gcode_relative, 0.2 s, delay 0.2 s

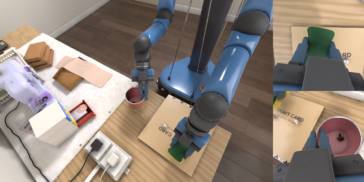R 707 -1 849, 62 41 -67, 56 -83 0, 11. L 801 227 820, 41 -7 -91, -16 -99 0, 48. Camera 942 226 1382, -38 -43 -82, -60 79 -14

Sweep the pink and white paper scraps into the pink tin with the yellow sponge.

T1 G91 G1 X-46.7 Y11.1 Z-1.2 A-0.1 B0.0 C3.7 S0.0
T2 G91 G1 X0.0 Y0.0 Z0.0 A0.0 B0.0 C0.0 S45.8
